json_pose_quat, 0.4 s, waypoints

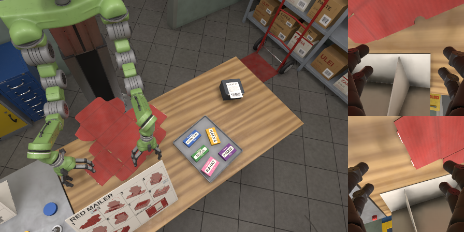R 633 -251 934, 34 26 -90, -5 96 26, 109, tips 19 -62 147, 18 62 146, -18 62 147, -18 -62 146. L 697 63 931, 32 -22 -92, 12 97 -19, 107, tips 18 62 147, 18 -62 147, -18 -62 147, -18 62 147. Base. Camera 1027 0 2009, -40 25 -88, 46 89 4
{"right": {"position": [0.633, -0.251, 0.934], "rotation": [0.175, -0.001, 0.975, 0.135], "gripper": 0.109, "thumb": [0.019, -0.062, 0.147], "index": [0.018, 0.062, 0.146], "middle": [-0.018, 0.062, 0.147], "ring": [-0.018, -0.062, 0.146]}, "left": {"position": [0.697, 0.063, 0.931], "rotation": [0.169, 0.044, 0.979, -0.104], "gripper": 0.107, "thumb": [0.018, 0.062, 0.147], "index": [0.018, -0.062, 0.147], "middle": [-0.018, -0.062, 0.147], "ring": [-0.018, 0.062, 0.147]}, "base": [0.000, 0.000, 0.000]}

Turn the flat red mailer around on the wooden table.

{"right": {"position": [0.635, -0.252, 0.933], "rotation": [0.174, 0.000, 0.975, 0.136], "thumb": [0.018, -0.062, 0.147], "index": [0.018, 0.062, 0.147]}, "left": {"position": [0.699, 0.062, 0.929], "rotation": [0.168, 0.044, 0.979, -0.104], "gripper": 0.108}, "base": [-0.035, 0.003, 0.037]}
